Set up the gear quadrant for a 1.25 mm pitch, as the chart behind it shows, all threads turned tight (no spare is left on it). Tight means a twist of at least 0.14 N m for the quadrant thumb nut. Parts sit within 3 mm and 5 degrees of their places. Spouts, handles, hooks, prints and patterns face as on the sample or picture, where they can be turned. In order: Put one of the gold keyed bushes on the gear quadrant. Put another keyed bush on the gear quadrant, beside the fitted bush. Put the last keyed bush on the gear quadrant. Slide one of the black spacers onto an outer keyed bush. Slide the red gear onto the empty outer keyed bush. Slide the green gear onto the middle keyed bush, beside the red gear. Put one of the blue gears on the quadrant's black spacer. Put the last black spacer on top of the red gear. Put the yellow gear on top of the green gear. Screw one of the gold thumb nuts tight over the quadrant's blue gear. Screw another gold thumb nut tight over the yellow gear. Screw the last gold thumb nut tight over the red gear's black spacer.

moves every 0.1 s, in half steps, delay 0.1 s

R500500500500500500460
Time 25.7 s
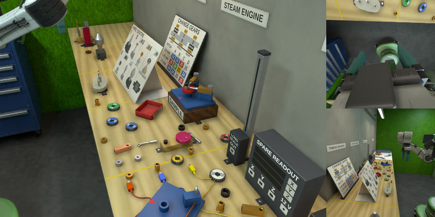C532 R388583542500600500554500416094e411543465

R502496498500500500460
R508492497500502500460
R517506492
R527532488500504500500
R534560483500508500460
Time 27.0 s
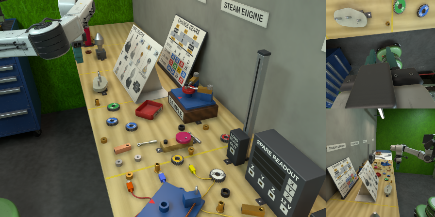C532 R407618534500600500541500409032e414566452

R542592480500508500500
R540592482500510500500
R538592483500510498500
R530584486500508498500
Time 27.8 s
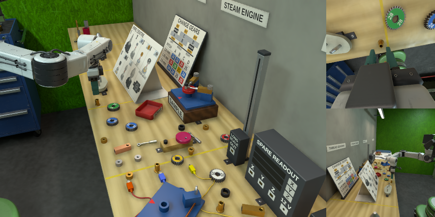C532 R421653527500600500531500405032e412586446

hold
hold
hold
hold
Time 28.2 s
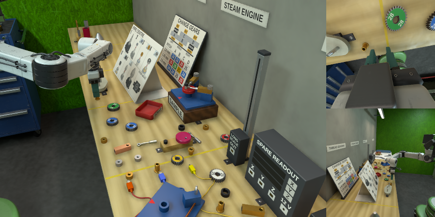C532 R421655527500600500531500405032e411587446

hold
R499490508500502500500
R497482519
R491482538
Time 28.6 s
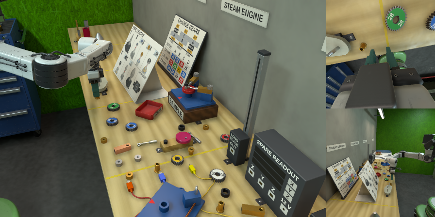C532 R421654529500600500530500405032e412586447

R486490557
R486502559
R490510546
R493514525
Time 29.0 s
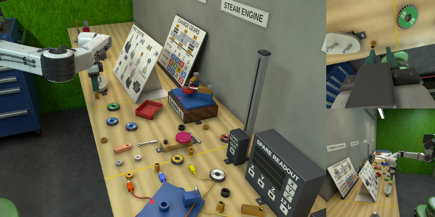C532 R418653539500600500530500405032e416587458

R497514510
hold
hold
hold
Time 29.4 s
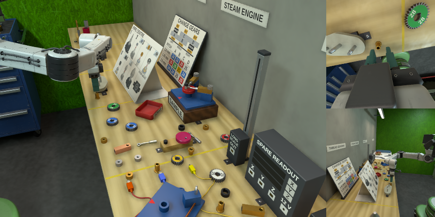C532 R418655541500600500530500405032e417588459

hold
R498506502500508500500
R499514506500518500500
R497518508500526500500
R497520508500528500500
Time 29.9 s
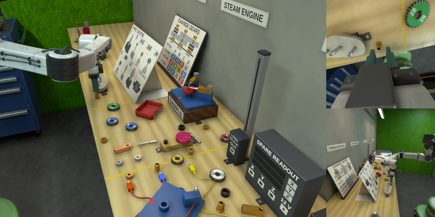C532 R418657542500600500524500403032e417589460

R497528507500520500500
R499532504
R500530502500502500500
R500524500
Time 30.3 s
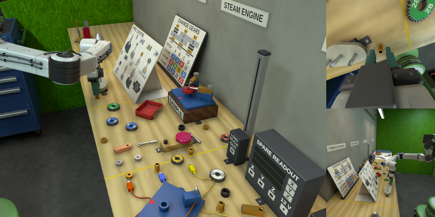C532 R417663543500600500510500400032e417593462

R500514498
hold
R500500500
R500500500500500500476
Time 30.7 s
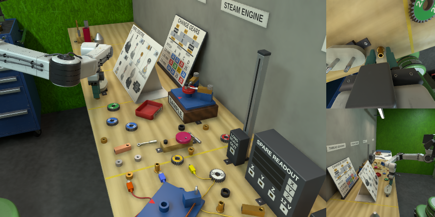C532 R417666543500600500510500400032e417594462

hold
hold
hold
hold
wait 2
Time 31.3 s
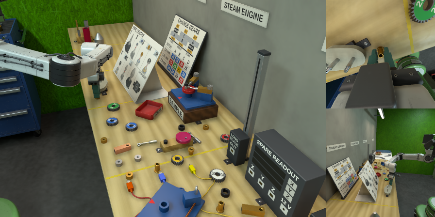C532 R417666543500600500510500400018e417594462

hold
hold
hold
R498482500
R498464502500498498500
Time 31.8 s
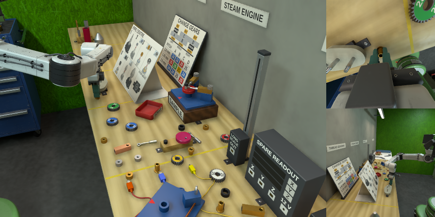C532 R417666543500600500510500400015e417594462

R501442504500488498500
R499430510500476500500e505466509
R500424526500468502500
R498430543498464500500
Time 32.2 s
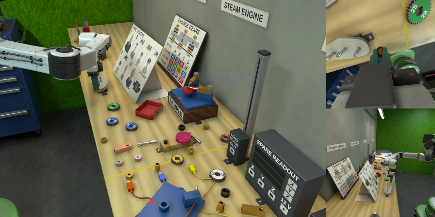C532 R417651546500600500524500403015e418586464

R499442561498462500500
R498458573500462500500
R499474581500464500500
R499486581500464500500
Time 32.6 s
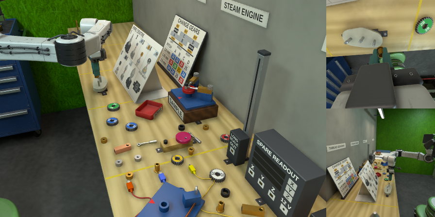C532 R417641561500600499550499413015e421580479

R500502575502466500500
R501516563502470500500
R499522538502480500500
R498520514500490500500
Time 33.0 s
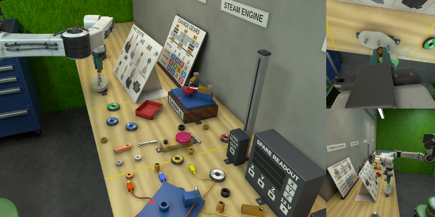C532 R417643573500600500566500425015e421581490

R500512502
hold
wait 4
R500500498
R498504498
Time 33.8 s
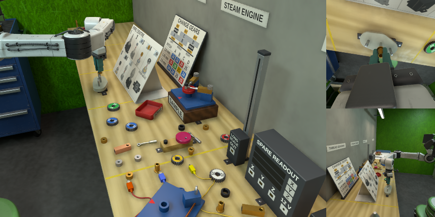C532 R417645574500600500568500427015e421582492

R497508496500498498500
R497510496
R500510498
R500512500
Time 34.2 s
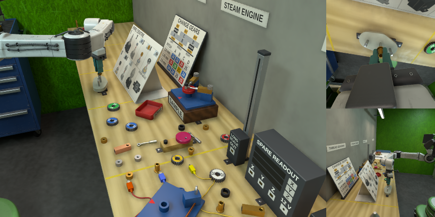C532 R416647573501600500569499428015e421583492

R500512500
R500510500
R500510500
R500510500
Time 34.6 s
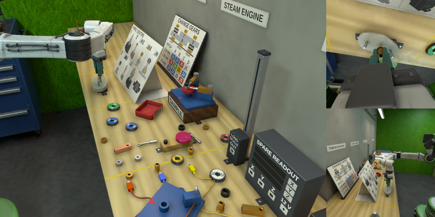C532 R417650574501600500569499427015e421584492

R500510498
R498510498
R498512500
R500512500
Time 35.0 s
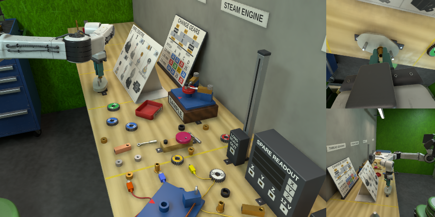C532 R417652574501600500569499427015e421586492

R500510500
R500510500
R500510500
R500510498
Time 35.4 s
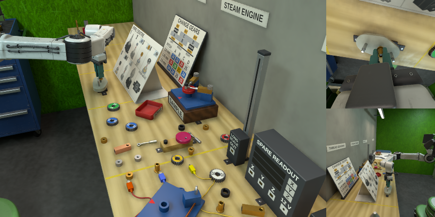C532 R417654574500600500569499427015e421587492

R498510498
R500512500
R500512500
R498510500
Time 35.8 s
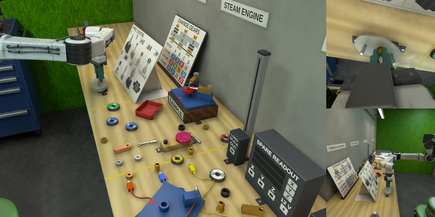C532 R417657574501600500569499427015e421588492

R498510500
hold
R500500500
hold
hold
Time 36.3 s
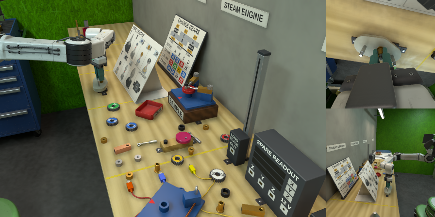C532 R417658574501600499569499427015e420589492

hold
hold
hold
R500500500500500500510
R500500500500500500508
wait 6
R498482498
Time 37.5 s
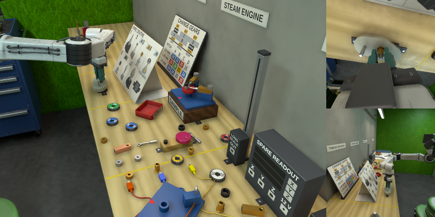C532 R417658574500600499569499427023e420589492

R500462498502500500508
R501444496502502500500
R507438489500506500500
R521448465498516502500
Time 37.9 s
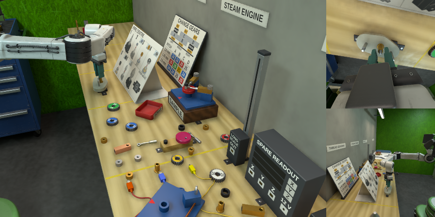C532 R417652573501600500568500427027e421585491

R539466436500526500500
R550484414500532500500
R556496407500534500500
R557504405500536500500
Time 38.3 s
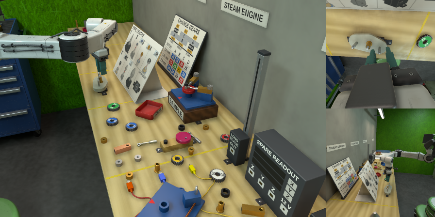C532 R425644559500600500553500415031e420580474

R557506403500536500500
R557506403500534500500e481506422
R559506405500534500500e477510424
R559504405500534500500
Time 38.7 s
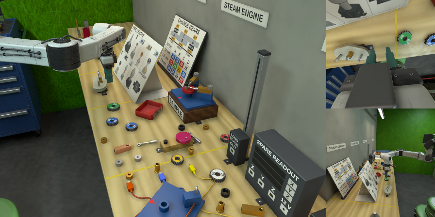C532 R438645539500600500529500404031e416582457

R557504405498534500500
R555508403498536500500
R557506405500536500500
R557506403500534500500
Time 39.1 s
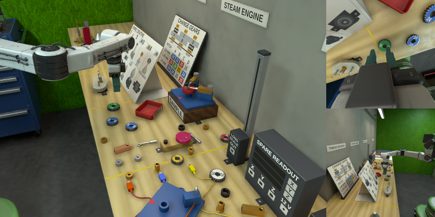C532 R449646521500600500507500400031e412582447

R557506405500534500500
R554506410500532500500
R549506418500530500500
R537504436500524498500
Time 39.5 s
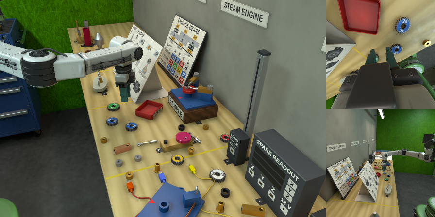C532 R461647501500600500482500402031e407582438

R526502458500516498500
R513500480
R505500493498502500500
hold
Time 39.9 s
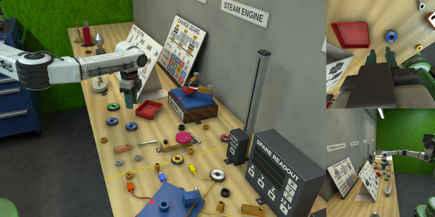C532 R467648491500600501470501405031e406582435

hold
R498498500
R498490500
R500478500e498486498
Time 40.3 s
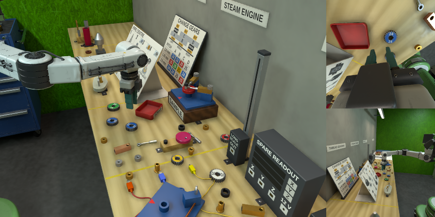C532 R467648491500600500469500405031e406582435

R500462500e500470500
R500452500e500456500
R498452500e498456498
R500454500e498456498
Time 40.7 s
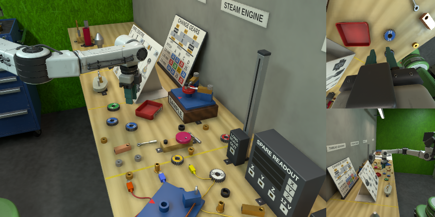C532 R467640491500600500469500405031e406574435

R500456500e498456498
R500454500e500454500
R500460500e500460500
R500466500e500466500
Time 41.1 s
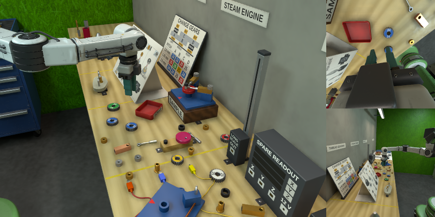C532 R467630491500600500469500405031e406565435

R500470500e498470498
R498460500e500462500
R500458500e498458498
R500466500e498462498
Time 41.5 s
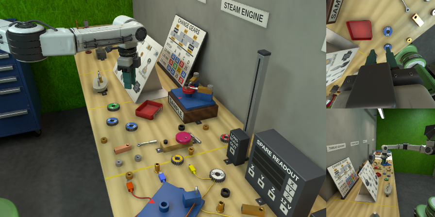C532 R467622491500600500469500405031e406557435

R500484500e498478498
hold
hold
hold
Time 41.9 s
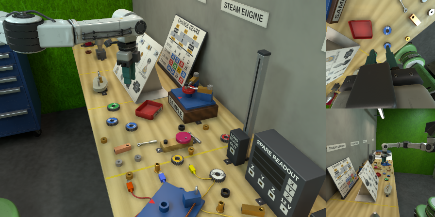C532 R467620491500600500469500405031e406554435

hold
hold
B501497499
B505490495
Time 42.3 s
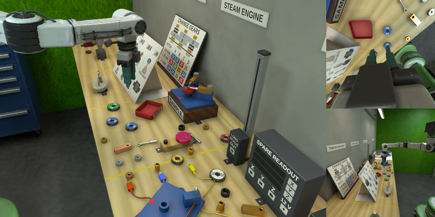C532 R467619491500600500469500405031e406554435

B511480491
B516469486
B519461482
B522454479
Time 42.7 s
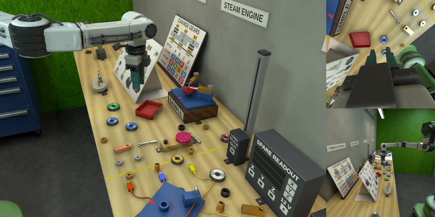C532 R479619477500600500466500406031e414554426

B525448477
B527444475
B528443474
B528443474
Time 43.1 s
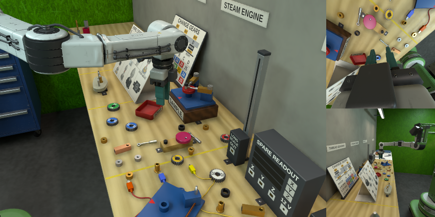C532 R506619443500600500458500409031e439554395

B527445475
B525448477
B522454480
B519462483
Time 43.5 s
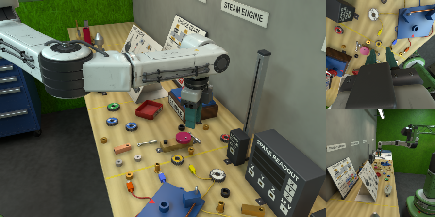C532 R525619414500600500453500412031e453554374

B515471486
B510480491
B505490496
hold
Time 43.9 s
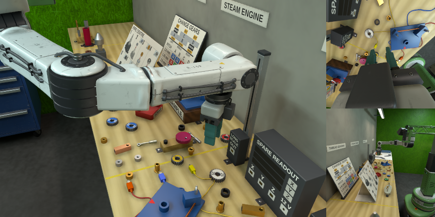C532 R535619398500600500449500414031e463554357

hold
hold
hold
hold
R503502492500502500500
